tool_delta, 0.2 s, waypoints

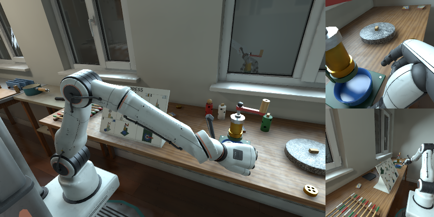R 276 539 569, 18 73 65, 96 2 -29, 88, tips 21 -8 177, 22 141 178, 9 62 105, -14 58 93, -30 56 85. Base. Camera 1397, -3 46 89, 100 7 0

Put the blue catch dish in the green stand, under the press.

R502499461501500500499t500500500i500500500m500500499r500500500l500500500 B500500500
